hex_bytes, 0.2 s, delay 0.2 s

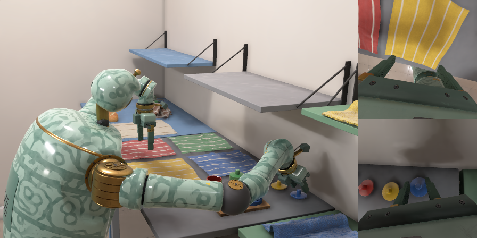R 421 588 1296, 50 76 42, 62 3 -79, 40. L -122 494 1485, 0 100 0, 39 0 -92, 110. Base. Camera 1408, 0 26 97, 100 -1 0

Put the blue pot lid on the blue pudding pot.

7F57FF80A800800800A3C800800800800800800000800800800
